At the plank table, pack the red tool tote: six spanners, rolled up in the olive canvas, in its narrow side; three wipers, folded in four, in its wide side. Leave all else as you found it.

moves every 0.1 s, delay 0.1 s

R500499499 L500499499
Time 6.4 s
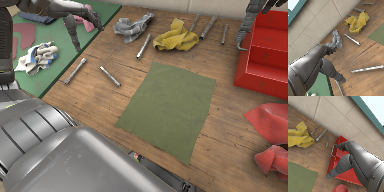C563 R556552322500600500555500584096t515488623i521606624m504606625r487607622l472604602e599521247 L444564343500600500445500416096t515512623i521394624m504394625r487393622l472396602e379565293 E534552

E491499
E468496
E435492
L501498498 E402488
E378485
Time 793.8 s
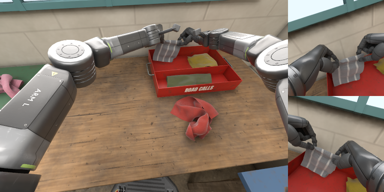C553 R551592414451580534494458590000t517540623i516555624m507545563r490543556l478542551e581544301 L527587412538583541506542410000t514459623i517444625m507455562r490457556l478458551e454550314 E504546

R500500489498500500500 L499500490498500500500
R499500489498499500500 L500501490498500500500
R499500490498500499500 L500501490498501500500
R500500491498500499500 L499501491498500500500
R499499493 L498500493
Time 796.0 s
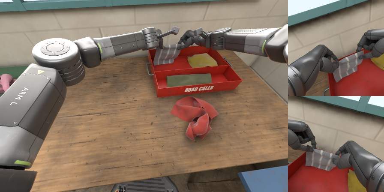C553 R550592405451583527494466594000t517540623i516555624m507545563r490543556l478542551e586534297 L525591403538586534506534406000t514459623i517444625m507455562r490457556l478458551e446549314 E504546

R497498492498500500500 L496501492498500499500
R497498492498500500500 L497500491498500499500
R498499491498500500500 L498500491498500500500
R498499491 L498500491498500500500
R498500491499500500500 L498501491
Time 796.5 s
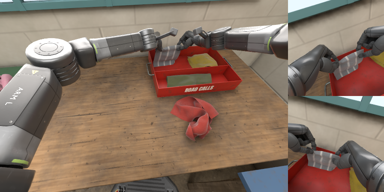C553 R548592401451584524494469595000t517540623i516555624m507545563r490543556l478542551e587530296 L523592400539587531507531405000t514459623i517444625m507455562r490457556l478458551e442549314 E504546

R498499491498500500500 L498501491498500500500
R498499491 L498501491
R498499491499499499500 L498499492499500500500
R498500493499499499500 L498500494499500500500
R499499496499500500500 L499500496
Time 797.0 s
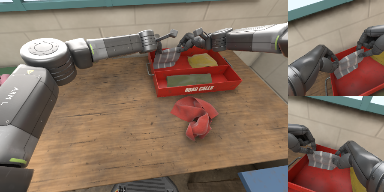C553 R547593397452585522494472596000t517540623i516555624m507545563r490543556l478542551e589527294 L523593396539588529507528404000t514459623i517444625m507455562r490457556l478458551e440549314 E504546

L499499497
R499498498 L499499498
hold
hold
hold
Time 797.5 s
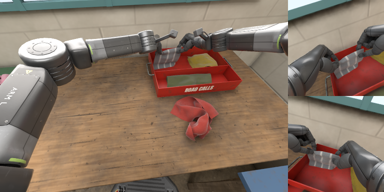C553 R547593396451585521494472596000t517540623i516555624m507545563r490543556l478542551e589527294 L523593395539588528507528404000t514459623i517444625m507455562r490457556l478458551e439549314 E504546

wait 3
R500498497 L500497497
R500496496 L500496496
R501493494501500500500 L500493494
R501492491 L501491491501500500500
R501491488501500500500 L502489488
R502489487 L501488488501500500500
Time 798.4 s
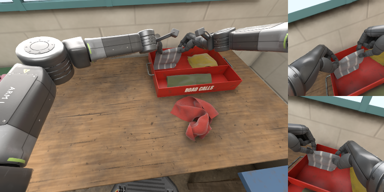C553 R548591394451585522494472596000t517540623i516555624m507545563r490543556l478542551e591525292 L523591393539588529507528404000t514459623i517444625m507455562r490457556l478458551e438548314 E504546

R503489487501500500500 L501486487
R502489487 L502487487501500500500
R501490487501500500500 L503488487502500500500
R502490487502500500500 L502489486
R502492485502500500500 L502490485502500500500
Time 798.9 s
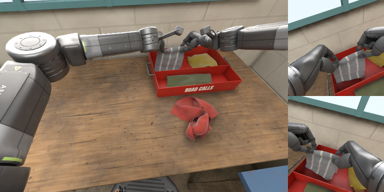C553 R549586388451584523494470595000t517540623i516555624m507545563r490543556l478542551e597520287 L525585387539587530507530405000t514459623i517444625m507455562r490457556l478458551e436545314 E504546

R502493484502500500500 L502491484502501500500
R502495482503500500500 L502494483503501500500e496495499
R502497482504499500500 L502496482504500500500
R502498481504499501500 L502498481504500500500
R502499481504500501500e525518484 L502497481504500500500
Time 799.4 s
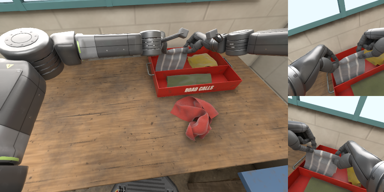C553 R551583380451583528494465593000t517540623i516555624m507545563r490543556l478542551e607521280 L526582379539586535506535407000t514459623i517444625m507455562r490457556l478458551e434543313 E504546

R502498481504500500500e524522485 L502497481504500500500
R502498481504500500500 L502498481504500501500
R502499481504500500500 L502499482504500501500
R502501482504499500500e519527484 L502500482504500500500e500502500
R501502483505499500500e519531485 L502502483504500500500e501501500
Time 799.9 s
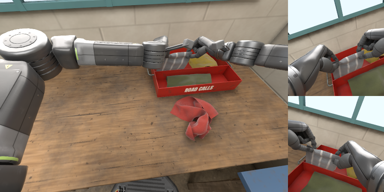C553 R552583371451580534494458591000t517540623i516555624m507545563r490543556l478542551e619532271 L527581370538583541506542409000t514459623i517444625m507455562r490457556l478458551e432543314 E504546

R501504484505500501500e515532486 L501504485505500500500e504503501
R500506485505500501500e512532487 L501506485505500501500
R500506486505500501500 L501506486506500501500
R500507486506500500500 L500507486506500500500
R500507487506500500500 L500507486505500500500
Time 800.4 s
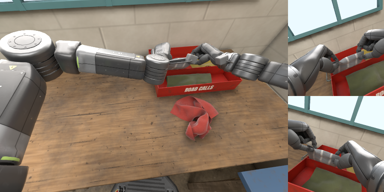C553 R553586364450577540494451587000t517540623i516555624m507545563r490543556l478542551e627548263 L528583362537579548506550413000t514459623i517444625m507455562r490457556l478458551e433544314 E504546

R500506488505500501500 L500506488505500500500
R500505490504500501500 L501506489504500500500
R500503492503500500500 L500504492503500500500
R500502495502500500500 L500502495
L499500498501500500500
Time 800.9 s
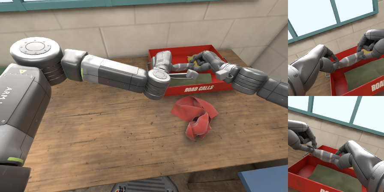C553 R553589359450573547495444582000t517540623i516555624m507545563r490543556l478542551e629558257 L529587357537575554506557418000t514459623i516444625m507455562r490457556l478458551e435548314 E504546

hold
hold
hold
R499500500 L499500500
R499501501e498508501 L498502502
R498503504e497510503 L498504504
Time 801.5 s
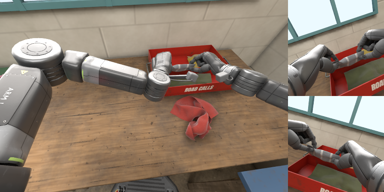C553 R554590359450572547495443582000t517540623i516555624m507545563r490543556l478542551e629560256 L529588357537575555506557418000t514459623i517444625m507455562r490457556l478458551e435549314 E504546

R497505506e496510505 L497505506
R497507508e495510507 L497507508
R497508509 L497508510
R497508510 L497509510e501503500
R497507510 L497508510
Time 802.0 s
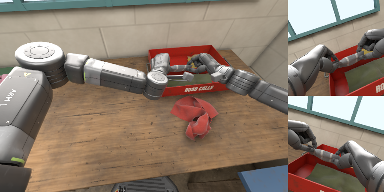C553 R553594363450572547495443582000t517540623i516555624m507545563r490543556l478542551e627566259 L528592361537575555506557418000t514459623i517444625m507455562r490457556l478458551e435551314 E504546

R497506510e494510508 L497507510
R498506510e493511508 L497508510
R497505511e493509508 L497506510
R497504511 L497504511
R496505511 L496505511
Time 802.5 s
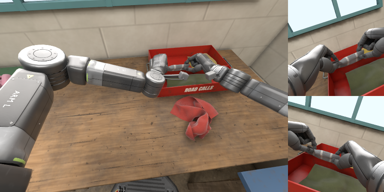C553 R552597369450572547495443582000t517540623i516555624m507545563r490543556l478542551e624570263 L527596367537575555506557418000t514459623i517444625m507455562r490457556l478458551e434553314 E504546

R497504511 L496505511
R497503512e493503510 L497505511499500500500
R498502512499500499500e493502510 L497504512
R497502510498500499500 L497502510499500500500
R497501508 L498501508498500499500
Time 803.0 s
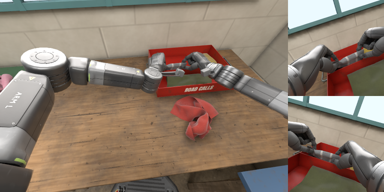C553 R551600375450573546494444583000t517540623i516555624m507545563r490543556l478542551e621571268 L526599374537576554506556417000t514459623i517444625m507455562r490457556l478458551e434555314 E504546

R497501506499500500500 L498501506
R499500504 L498500504
hold
hold
hold
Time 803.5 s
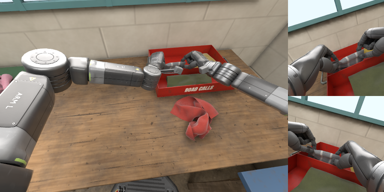C553 R550601378450574545494445583000t517540623i516555624m507545563r490543556l478542551e619570271 L526600376538576553506555416000t514459623i517444625m507455562r490457556l478458551e434556314 E504546

L499499499
hold
R498499500499500500500
R498499501 L499499501499500500500
R498499503498500500500 L498500503497500500500e501495500
R498501505496500499500e495491509 L498501506496500500500e503495501
R497501508495500499500e493486513 L498502508495500500500e503496501
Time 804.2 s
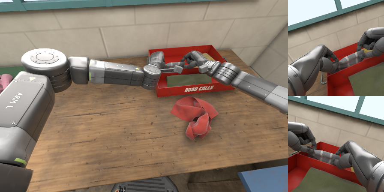C553 R550601379450575544495447584000t517540623i516555624m507545563r490543556l478542551e619569272 L525600377538577551506553415000t514459623i517444625m507455562r490457556l478458551e434555314 E504546

R496503510494500500500 L497503511494500500500
R496503512493500500500 L497503512493500499500
R495504512492500499500 L497503512492500499500
R494504511491499499500 L497504512492500499500
R489508507491498500500 L497504511493500500500
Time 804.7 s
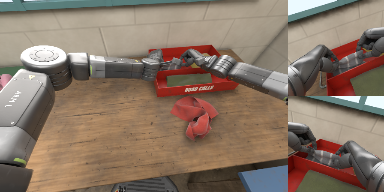C553 R549604384450580534494457590000t517540623i516555624m507545563r490543556l478542551e614558280 L525603382538583542506543410000t514459623i517444625m507455562r490457556l478458551e436553314 E504546

R496504508492500499500 L497504509493500500500
R505500510494502498500e463453521 L497503508493500499500
R508496511495502498500e468469515 L497502508493500499500
R502503506494501499500e475486512 L498502506494500499500
R499502503495500499500e480492510 L499501504496500499500
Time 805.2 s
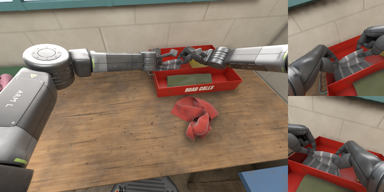C553 R549606389451584524494469595000t517540623i516555624m507545563r490543556l478542551e598535291 L524606387539587530506530405000t514459623i517444625m507455562r490457556l478458551e438553314 E504546

R499501501496500499500 L499501502
R499499500 L499499500499500500500
L499499499
hold
hold
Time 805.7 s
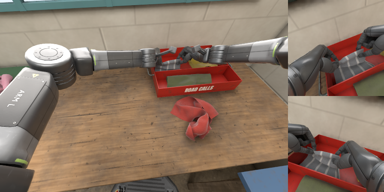C553 R549607391452585519493474596000t517540623i516555624m507545563r490543556l478542551e592532294 L524607389539588526507526404000t514459623i517444625m507455562r490457556l478458551e439552314 E504546

hold
hold
R499499500 L499499501
R499499502 L499499503
R498500506 L499499506499500501500
R499500509499500500500 L499499508
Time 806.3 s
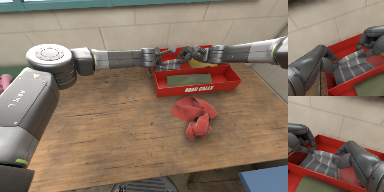C553 R549607392452585519493474596000t517540623i516555624m507545563r490543556l478542551e592532294 L524607390539588526507526404000t514459623i517444625m507455562r490457556l478458551e439553314 E504546

R498500511 L499499511499499501500e512497501
R498500513499501500500 L499500513499499502500
R499500514499501500500 L499500514498499502500
R499500514499500500500 L498501514498499502500
R499502513499500500500 L498502513
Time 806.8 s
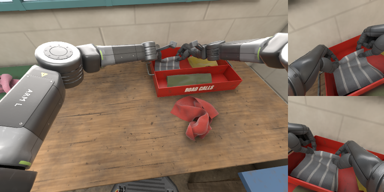C553 R548607398452586518494476597000t517540623i516555624m507545563r490543556l478542551e586536298 L524607397536590524507523403000t514459623i517444625m507455562r490457556l478458551e445551314 E504546

R498503512499500499500 L499502513499500501500
R498503512499500499500 L499503512499500501500
R499503512499500500500 L499503511499499502500
R499504512499500500500 L499504511
R499504511499501500500 L499504511499500501500
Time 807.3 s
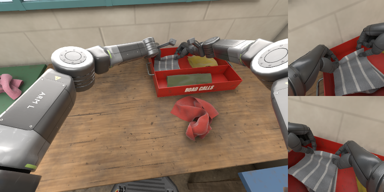C553 R548610405452586515493479598000t517540623i516555624m507545563r490543556l478542551e579545302 L524609404533592522507521402000t514459623i517444625m507455562r490457556l478458551e453555314 E504546

R498504510499500500500 L498503510499500501500
R498502507499500500500 L499503508499500501500
R498501503 L499502505
R499499500e486522500 L498501502500499501500
Re492514499 Le508508497
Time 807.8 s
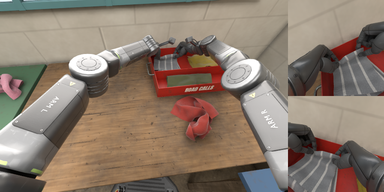C553 R548612410452587514494481598000t517540623i516555624m507545563r490543556l478542551e569559304 L523612409532593520506519402000t514459623i517444625m507455562r490457556l478458551e462559312 E504546

L499499498t503486495i502515494
Lt503490496i502512495
Lt503493498i502509497
Lt502495499i501507498
hold
Lt502494498
Lt502493498i501508497
L499498497
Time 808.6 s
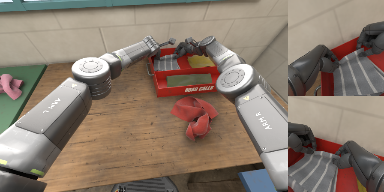C553 R548612410452586514494481598000t517540623i516555624m507545563r490543556l478542551e567563304 L523612409531593521507519402000t514459623i516444625m507455562r490457556l478458551e463561311 E504546

hold
hold
hold
R500496496 L499496497
R500493494501500500500 L499493495501501499500
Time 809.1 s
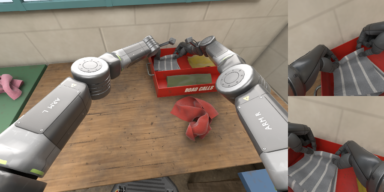C553 R548612410452586514494481598000t517540623i516555624m507545563r490543556l478542551e567563304 L523612409531593521507519402000t514459623i516444625m507455562r490457556l478458551e463561311 E504546

R500487491503500500500 L499487493503501499500e483498504
R499482489505500500500 L499482490504500499500
R500479487505500500500 L500478488505500498500t502492498i501509497
R500476486505500500500e522470491 L500475487506501498500
R500474485506500501500e521472489 L500474485506501498500t503491497i502510496
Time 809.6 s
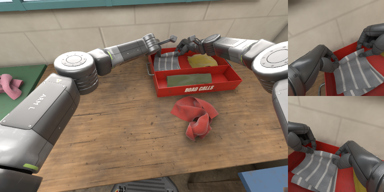C553 R548604407452585520494474596000t517540623i516555624m507545563r490543556l478542551e580546301 L524604405533591526507525404000t514459623i516444625m507455562r490457556l478458551e454558313 E504546

R500474483506500501500e522475487 L500472484506501499500i502511496
R501472482506499500500 L501471482506501499500t503490497i502512496
R501471480505499500500 L501470481506501498500
R501470480505500501500e523482483 L501470480506501498500t503489496i502513495
R501470479505500501500e522483482 L501469480506501498500i502514495e491494501
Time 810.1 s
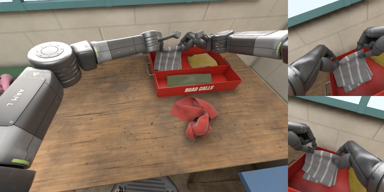C553 R549590398451582529494464593000t517540623i516555624m507545563r490543556l478542551e593532294 L524590397536586536506536407000t514459624i516444625m507455562r490457556l478458551e442551314 E504546

R501471479505499500500e521486482 L501470479505501499500t502488496e489485499
R502471478505499500500e520488481 L501470478504500499500t503487495e491483499
R502474477504500500500 L501472477504500499500i503515494e492484499
R502472477503500501500 L503472477t503486495
R502474476502500501500 L502473476503500500500i503516494
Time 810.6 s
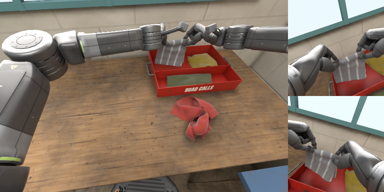C553 R550576388451579536494456590000t517540623i516555624m507545563r490543556l478542551e605525283 L526574386538582543507544410000t514459624i517444625m507455562r490457556l478458551e435544314 E504546

R502477476502500500500 L502475476t502485494
R502481475 L502480475502501500500t502485494
R502486475501500500500e514496482 L502486475t502484494i501517493
R501492475e517503481 L502492474500500500500
R502497474e517506482 L502496475t503483493i503518492e500492499
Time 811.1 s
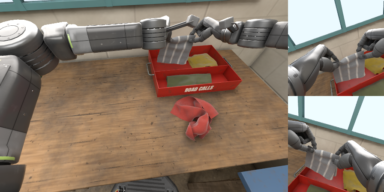C553 R552566376450578538495453588000t517540623i516555624m507545563r490543556l478542551e613519272 L527564374538581545506547412000t514459624i516445626m507455562r490457556l478458551e433538313 E504546

R502501475499499500500e514505484 L502501476499500500500
R501503478498499500500e512505486 L501503478498500500500t503482493i503519492
R500507482497500500500e511510490 L501507481497500500500
R500510485497500499500e508509493 L501510485497500500500i502519491
R500510489497500499500e505507496 L501510489497500500500t503481492i503520491
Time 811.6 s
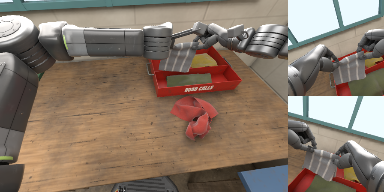C553 R553569365450579536495456590000t517540623i516555624m507545563r490543556l478542551e621524264 L528567363538582543507544410000t514459624i517445626m507455562r490457556l478458551e432536313 E504546

R500509492 L500510492497500500500
R499507495498500500500 L499507495t502480492i500520491
R499505496 L499504496
hold
hold
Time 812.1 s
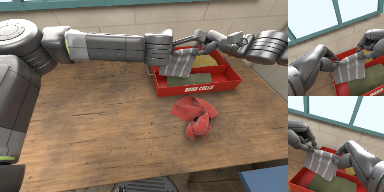C553 R553573362451580533494459591000t517540623i516555624m507545563r490543556l478542551e623526262 L529571360538583540507541409000t512459624i516445625m507455562r490457556l478458551e432538313 E504546

L499499499t505480492i504521491
hold
hold
hold
hold
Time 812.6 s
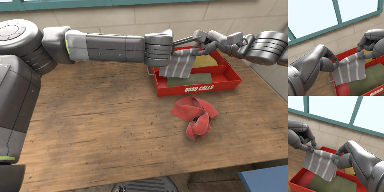C553 R553573362451580533494459591000t517540623i516555624m507545563r490543556l478542551e623526262 L529571360538583540506541409000t512459624i516445626m507455562r490457556l478458551e432538313 E504546

L499499500
hold
hold
hold
hold
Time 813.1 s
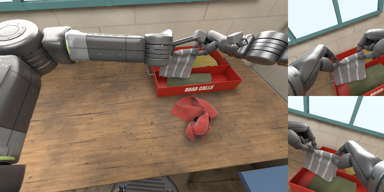C553 R553573362451580533494459591000t517540623i516555624m507545563r490543556l478542551e623526262 L529571360538583540506541409000t512459624i516445626m507455562r490457556l478458551e432538313 E504546

hold
hold
hold
hold
hold
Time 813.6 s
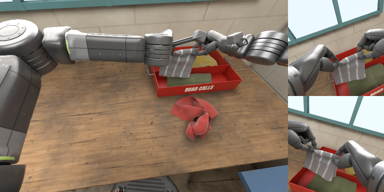C553 R553573362451580533494459591000t517540623i516555624m507545563r490543556l478542551e623526262 L529571360538583540506541409000t512459624i516445626m507455562r490457556l478458551e432538313 E504546

hold
hold
hold
hold
hold
